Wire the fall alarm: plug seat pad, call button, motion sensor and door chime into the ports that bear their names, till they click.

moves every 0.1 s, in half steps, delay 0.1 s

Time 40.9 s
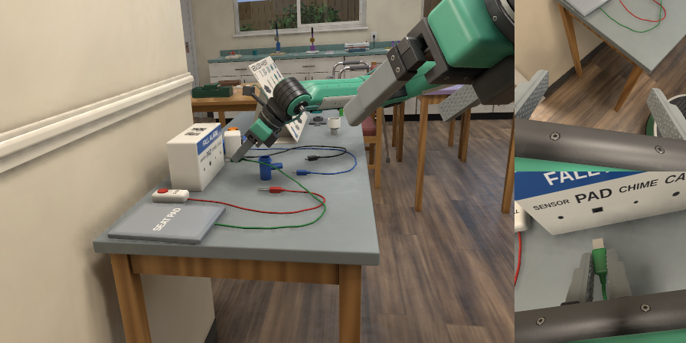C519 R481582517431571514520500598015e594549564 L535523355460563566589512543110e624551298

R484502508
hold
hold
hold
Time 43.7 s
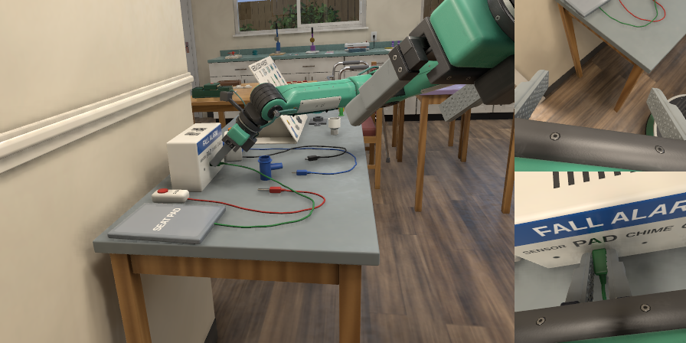C519 R467584520431571513519500598015e588546555 L536523355460563566589512543110e624551298

R506498502
R506498500
R506498500
hold
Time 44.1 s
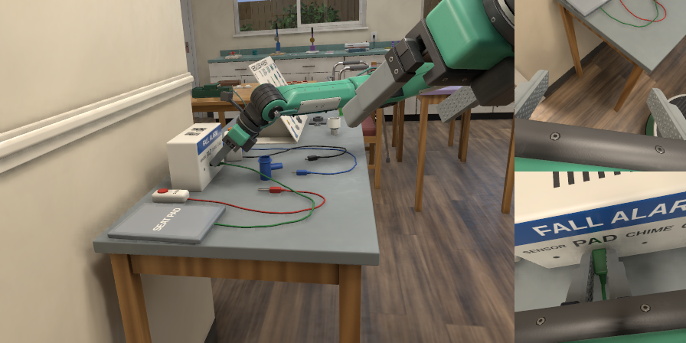C519 R467584520431571513519500598015e588547556 L535523355460563566589512543110e624551298

hold
R506498500500500500517
hold
hold
hold
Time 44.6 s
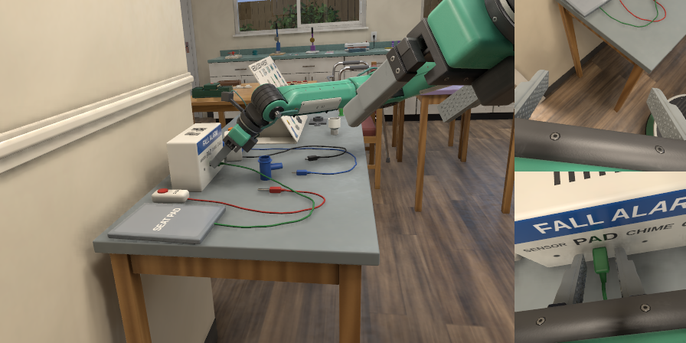C519 R468584520431571513519500598032e589547557 L535523355460563566589512543110e624551298

hold
hold
hold
R516476500e502486512
R532456495
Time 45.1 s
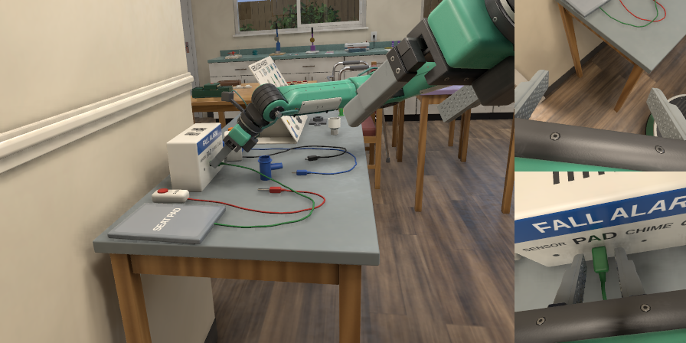C519 R468584520431571513519500598032e589547557 L535523355460563566589512543110e624551298

R552440487
R566440477
R575456463
R581480451
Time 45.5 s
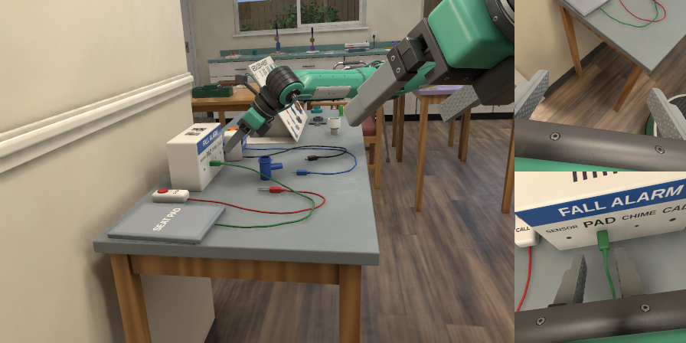C519 R481572515430571513519500598032e593543565 L536523355460563566589512543110e624551299

R585498443500500502500
R583502441
R583514443500502502500
R579528447
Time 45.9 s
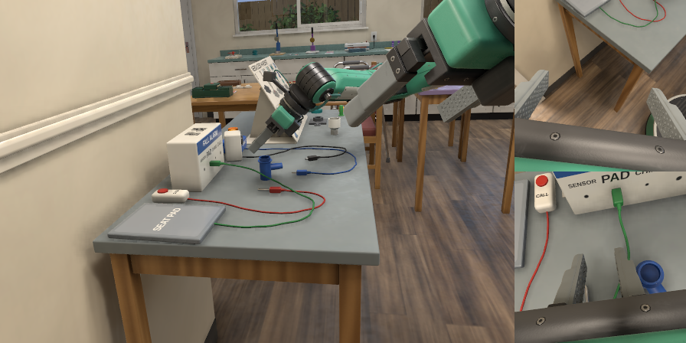C519 R496572504430570513519500598032e595546567 L535523355460563566589512543110e624551298

R571546451
R561558457
R546554469500500500500
R532542479e506520494
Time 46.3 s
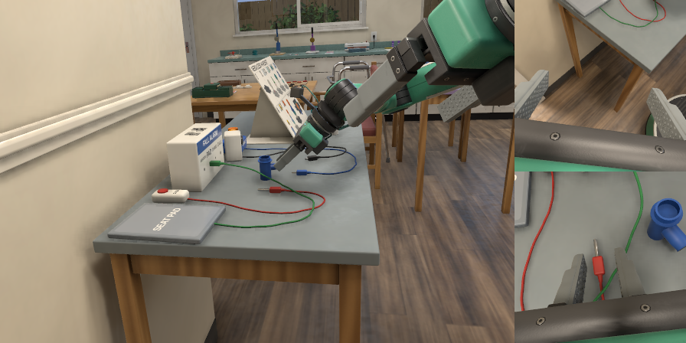C519 R510582495430570514520500598032e598554566 L535523355460563566589512543110e624551298

R516520492
R506506498
hold
hold
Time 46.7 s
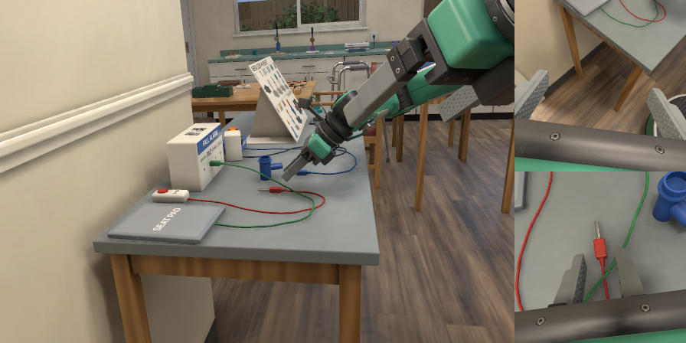C519 R513586493429570514520500598032e599556565 L535523355460563566589512543110e624551298

R478508504500498500491
R458520509500496500500
R464534509
R482540504
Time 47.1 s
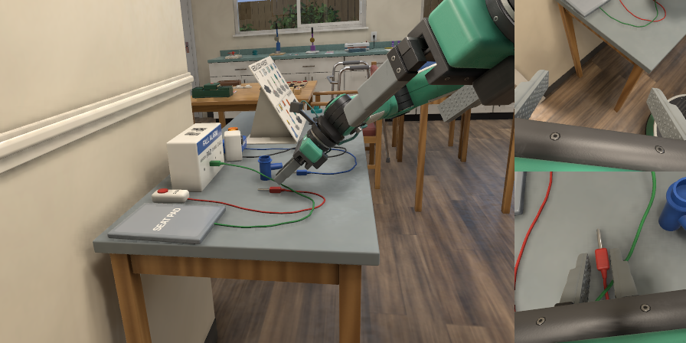C519 R507589494429570513518500598023e598556564 L535523355460563566589512543110e624551298

R496532502
R500516502
R502504502
hold
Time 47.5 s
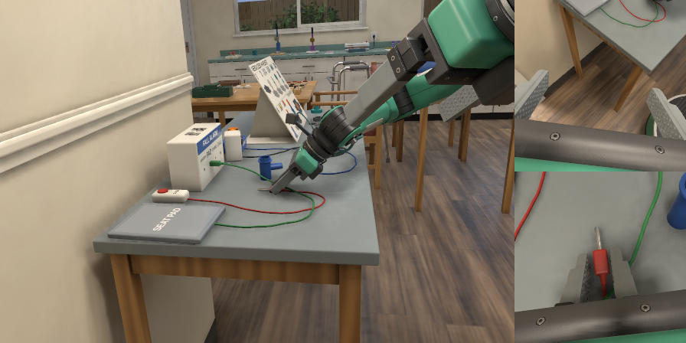C519 R505595494429570513518500598023e598559563 L536523355460563566589512543110e624551298

hold
R502502502500500500477
hold
hold
hold
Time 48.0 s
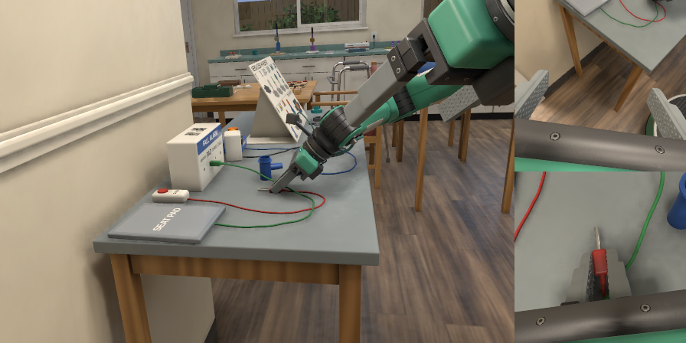C519 R505595494429569513518500598015e598559563 L536523355460563566589512543110e624551298

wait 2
R476494506
R448486513
R426468517500502500500
R424450523
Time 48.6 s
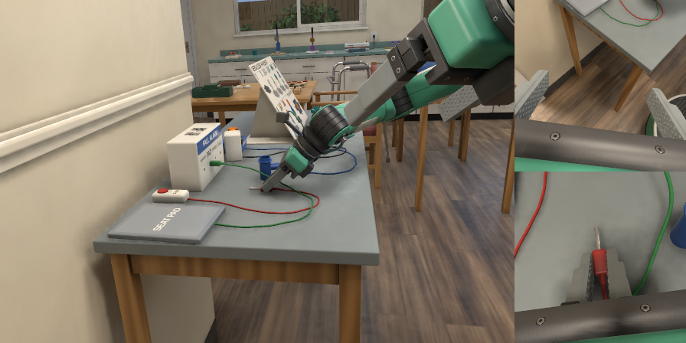C519 R498594495430570513518500598015e597558561 L535523355460563566589512543110e624551298

R448424531
R479406540e488448520
R499410562e505450542
R507430580
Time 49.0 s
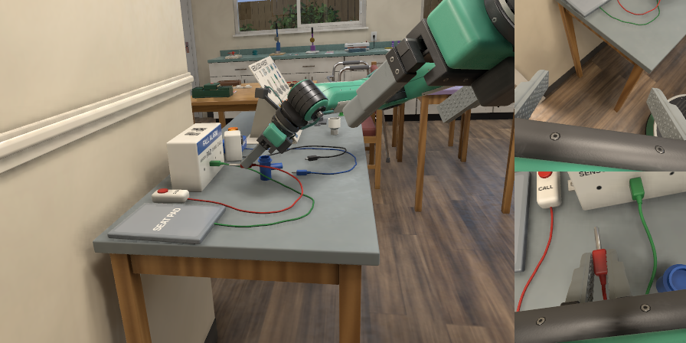C519 R488578502429569514519500598015e592549561 L535523355460563566589512543110e624551298

R514460598
R520484606
R522496610
R520502606
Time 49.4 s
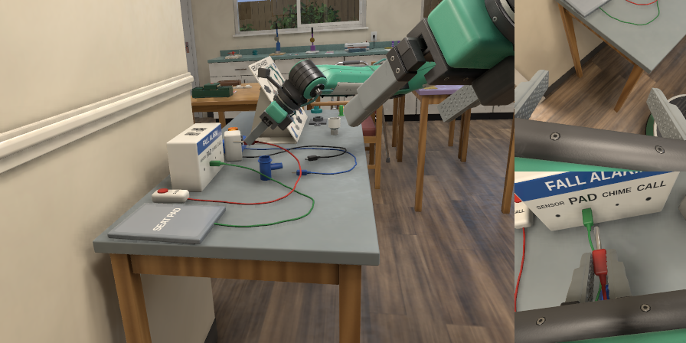C519 R491571523429570514519500598015e599544574 L535523355460563566589512543110e624551298

R506518594
R489536576
R471552548e502512496
R460558525e486514480
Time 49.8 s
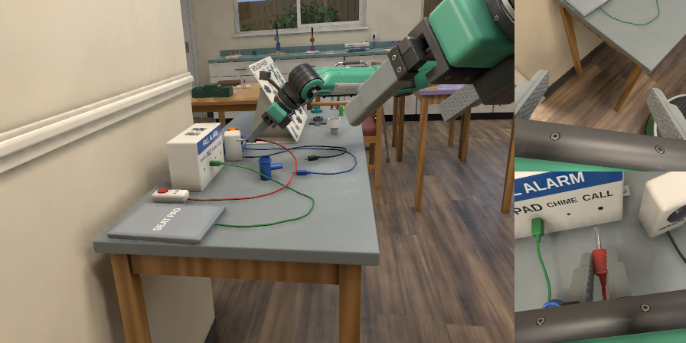C519 R491576541430570513519500598015e608544583 L536523355460563566589512543110e624551298

R458542509
R464522507
R480504504
hold
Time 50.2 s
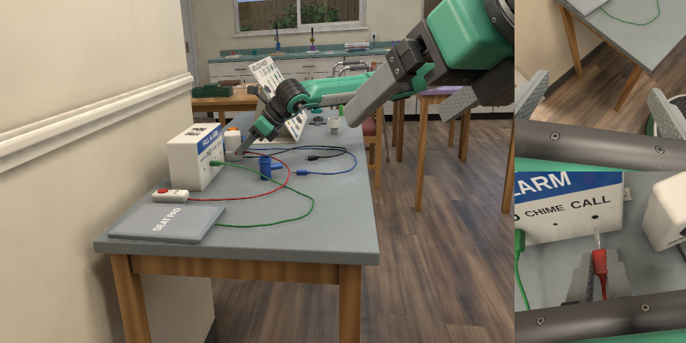C519 R482584543430570514519500598015e605547578 L535523355460563566589512543110e624551298

hold
hold
R498498502
R492498502
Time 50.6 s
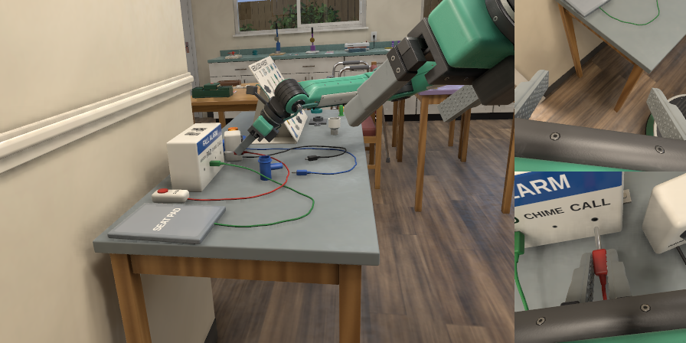C519 R482584543429569514519500598015e604547578 L535523355460563566589512543110e624551299

R488498502
R486498504
R482498506
R480498504
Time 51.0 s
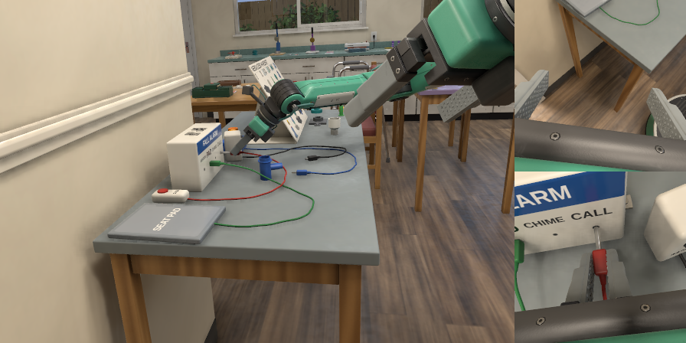C519 R479584544429570514519500598015e603546576 L535523355460563566589512543110e624551298

R480498506
R480498506
R476498506
R474500506
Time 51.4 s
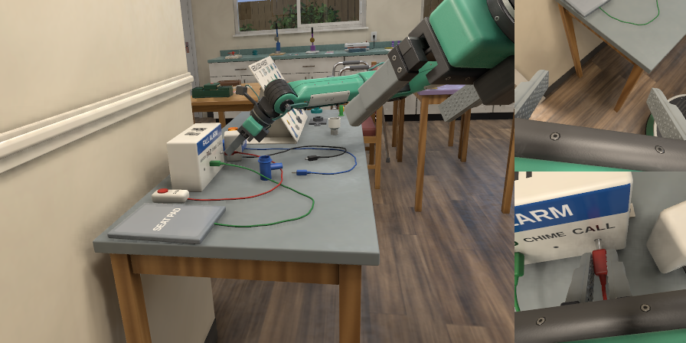C519 R474584544430570514519500598015e600546573 L536523355460563566589512543110e624551298

R470500508500500504500
R466500511500500506500
R474500508
R484500506
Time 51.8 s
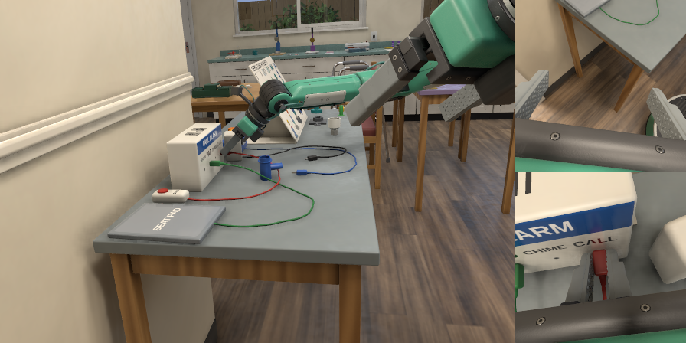C519 R472584545430570513519500598015e597545570 L536523355460563566589512543110e624551298

R490500504
R498498504
R504498502500500502500
R508498500
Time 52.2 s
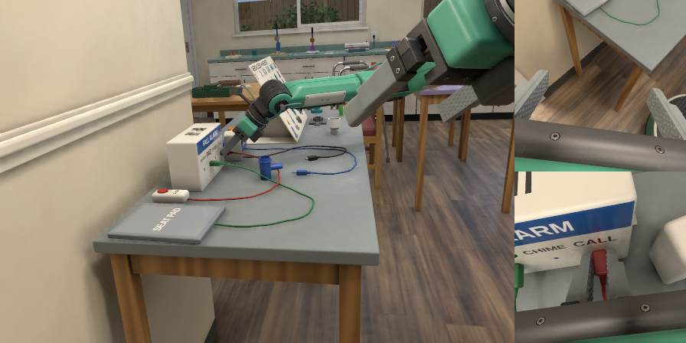C519 R472584545430570513519500598015e598545571 L535523355460563566589512543110e624551298

hold
hold
R506498500500500500517
hold
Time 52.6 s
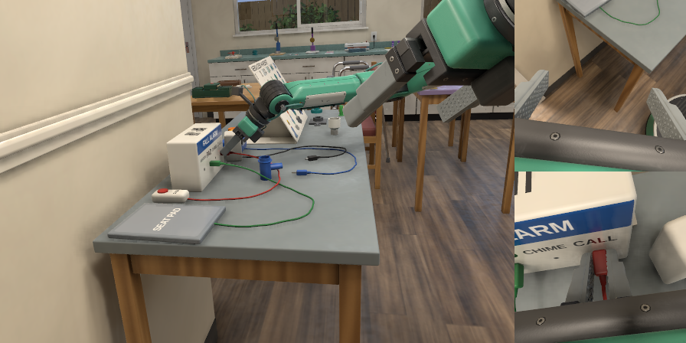C519 R472584545429569513519500598015e598546572 L535523355460563566589512543110e624551298

hold
hold
hold
R502498500
hold
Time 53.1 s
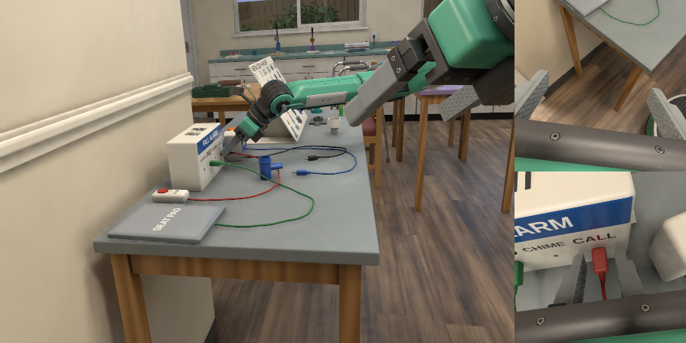C519 R472584545429569514519500598032e598546572 L535523355460563566589512543110e624551298

hold
hold
R522478498
R544460495
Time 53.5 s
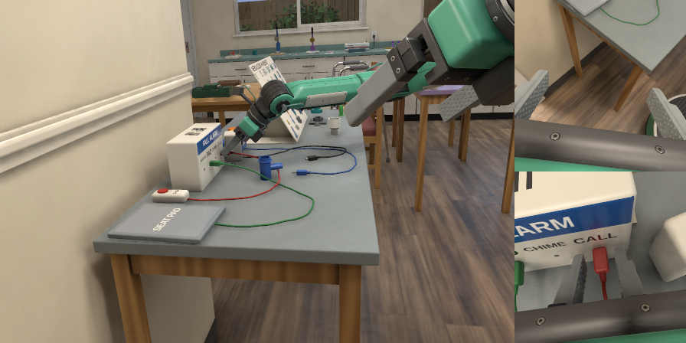C519 R473584545429569514519500598032e598546572 L535523355460563566589512543110e624551298

R568454501500496500500
R582464507500490500500
R592480515500482498500e571490569
R598492518500474498500e581488571
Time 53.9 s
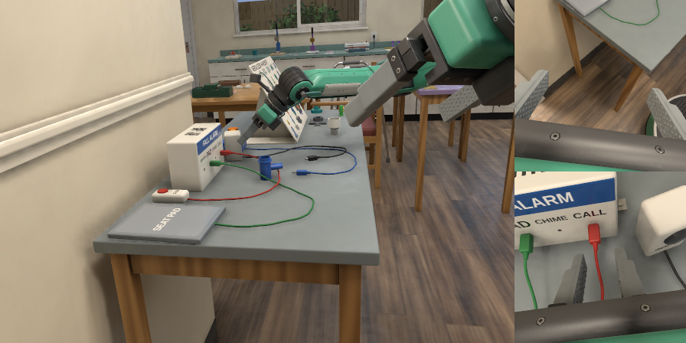C519 R487576545429569510514500599032e607544581 L536523355460563566589512543110e624551299

R604498520498472498500e593488571
R608500522498470498500e597486564
R602502520500468498500e597484556
R596502520500468498500e593480549
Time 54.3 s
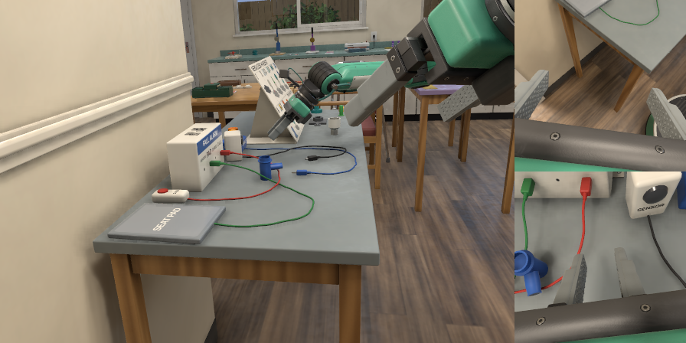C519 R508575549429570496494500600032e626541596 L536523355460563566589512543110e624551298

R594508518500474498500e589480541
R594518521500480500500
R596530522498488500500
R592540525
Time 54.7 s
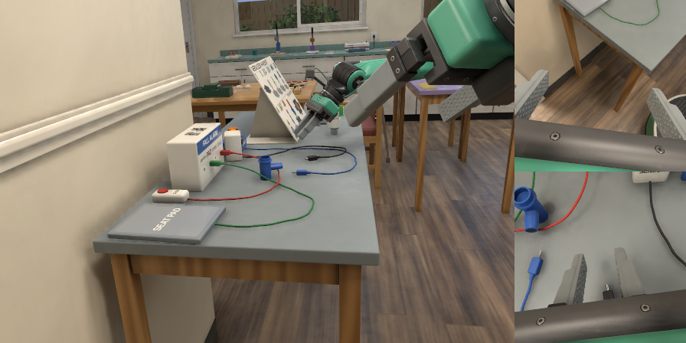C519 R528578553431570484477499597032e645537605 L535523355460563566589512543110e624551298

R574540519
R552534511
R528520506
hold
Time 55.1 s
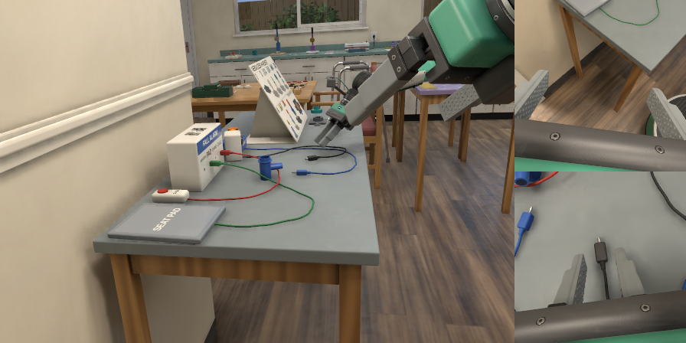C519 R542586556431570483476500597032e661536609 L536523355460563566589512543110e624551298

hold
hold
hold
R480508492502498500493
R460520487
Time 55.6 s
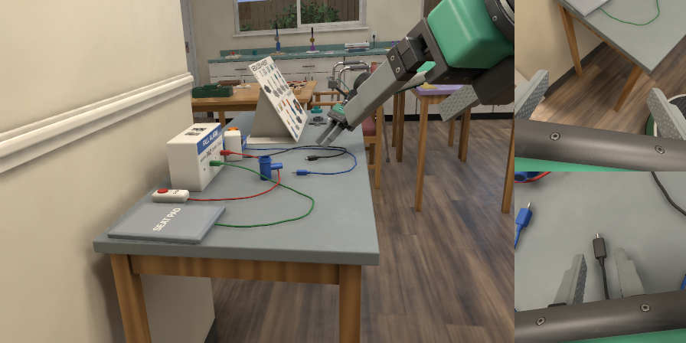C519 R541587556431571483476500597025e660537608 L536523355460563566589512543110e624551298

R464536489
R482542494e476516492
R498532498e490508496
R502514502500500500500
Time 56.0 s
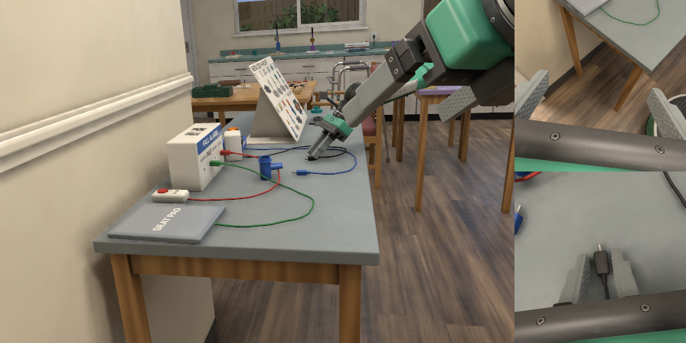C519 R535594554432571483475500597025e655540607 L535523355460563566589512543110e624551298

R502506500
hold
hold
R500500500500500500475
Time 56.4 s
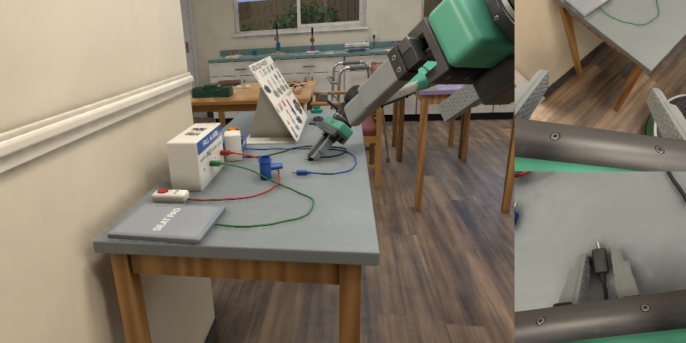C519 R535595554432571483475500597025e654541606 L536523355460563566589512543110e624551298

hold
hold
hold
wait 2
R494476496
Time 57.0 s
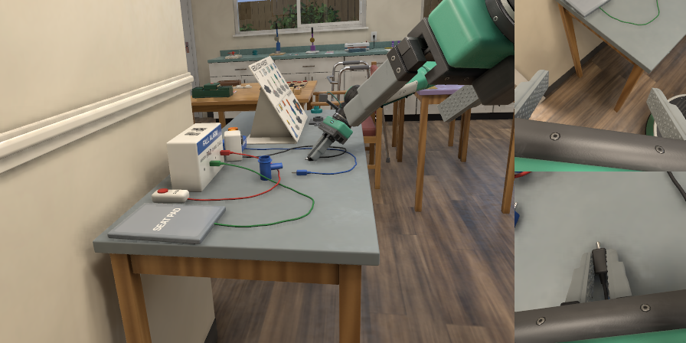C519 R535595554432571483475500597015e654541606 L536523355460563566589512543110e624551298

R486450492
R476424484
R466414477
R453418463
